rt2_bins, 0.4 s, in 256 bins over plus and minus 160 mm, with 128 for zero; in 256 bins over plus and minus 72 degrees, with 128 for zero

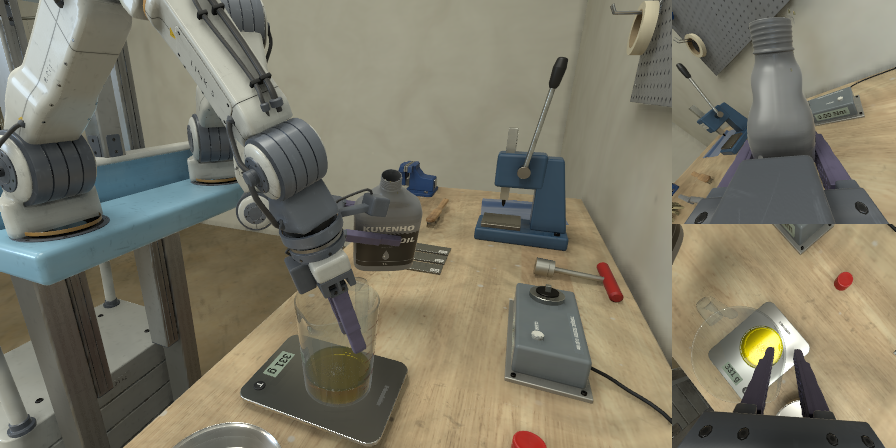R 756 -137 144, 18 27 -95, 70 -71 -7, 28. L 731 117 202, 86 48 -18, 36 -81 -47, 57. Camera 917 -527 438, -40 86 -33, 91 42 -1

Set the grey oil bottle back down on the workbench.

0 123 119 157 128 128 128 166 101 179 109 105 116 143 105
